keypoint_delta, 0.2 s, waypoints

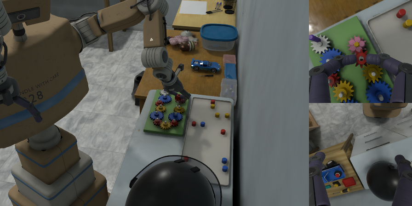R -326 499 546, 0 100 0, 56 0 83, 126, tips 0 -74 146, 0 74 147. L 101 796 1105, 31 85 43, 81 0 -59, 13, tips 0 16 130, 0 -13 131. Base. Camera 856, 0 60 80, 100 0 0

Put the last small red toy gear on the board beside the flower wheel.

R500500500 L500499499489501507510501492t500496498i500506497 B500500500
